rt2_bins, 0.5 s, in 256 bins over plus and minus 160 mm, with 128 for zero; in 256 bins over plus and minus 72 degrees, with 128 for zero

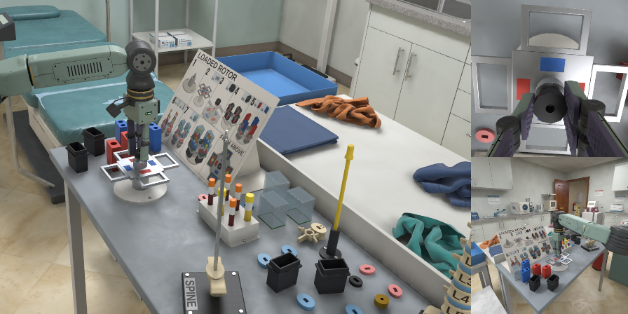R 666 309 119, 0 0 -100, -14 99 0, 29. Base. Camera 249 -858 788, 45 75 -48, 88 -47 8

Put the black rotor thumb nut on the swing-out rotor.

0 128 129 127 128 128 161 172 128 128 128
